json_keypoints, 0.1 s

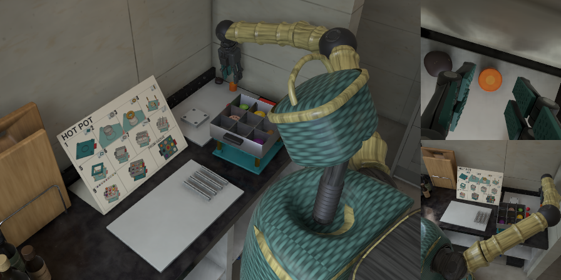R 919 -543 90, 3 -20 -98, -98 -21 1, 47. Base. Camera -230 523 1121, 58 -47 -67, -64 -77 -1
{"arm": {"points": [914.8, -519.3, 207.5, 951.5, -535.8, 89.6, 886.2, -549.6, 90.1]}, "base": [0.0, 0.0, 0.000]}

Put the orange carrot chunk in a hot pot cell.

{"arm": {"points": [914.7, -522.0, 197.4, 952.3, -538.8, 79.8, 887.0, -552.7, 79.9]}, "base": [0.1, 0.1, 0.000]}
